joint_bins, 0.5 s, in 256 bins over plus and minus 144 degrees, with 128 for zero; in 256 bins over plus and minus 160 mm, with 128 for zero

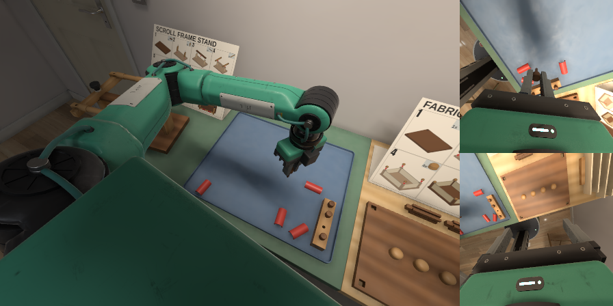R joints 116 65 -93 119 -70 103 -125, 462 -321 387, 0 0 -100, 0 -100 0, 110. L joints 72 34 -77 120 -102 99 -33, 461 95 170, 0 0 -100, 90 -44 -1, 16. Torso joints 668. Base. Head 37 53. Camera 115 43 650, 48 36 -80, 60 -80 0

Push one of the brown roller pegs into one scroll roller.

128 128 128 128 128 128 128 255 129 143 133 129 133 128 119 0 128 128 128 128 128 128
